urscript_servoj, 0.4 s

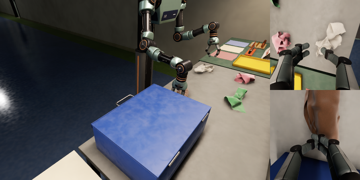R joints 19 25 67 26 -93 -26, 486 -428 862, -8 5 -100, 96 29 -6, 0, tips 0 3 142, 12 -2 144, -12 -4 144. L joints 3 0 116 8 -104 3, 471 204 982, 26 -14 -96, -97 -2 -26, 30, tips 0 24 145, 12 -23 146, -12 -23 146. Torso joints 849. Base. Camera 837 -1234 1458, -56 64 -54, 75 66 0
servoj([0.3377, 0.4419, 1.1653, 0.4537, -1.6241, -0.4601]) # right
rq_move(255) # right
set_thumb([0.000, 0.003, 0.142]) # right
set_index([0.012, -0.002, 0.144]) # right
set_middle([-0.012, -0.004, 0.144]) # right
servoj([0.0561, -0.0083, 2.0227, 0.1319, -1.8118, 0.0544]) # left
rq_move(194) # left
set_thumb([0.000, 0.024, 0.145]) # left
set_index([0.012, -0.023, 0.146]) # left
set_middle([-0.012, -0.023, 0.146]) # left
set_torso([0.849])
set_base([0.000, 0.000, 0.0000])

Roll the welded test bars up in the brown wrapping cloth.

servoj([0.3237, 0.4440, 1.1855, 0.4485, -1.6248, -0.4578]) # right
set_thumb([0.000, -0.005, 0.145]) # right
set_index([0.012, 0.004, 0.147]) # right
set_middle([-0.012, 0.004, 0.147]) # right
set_base([0.000, 0.000, -0.0002])
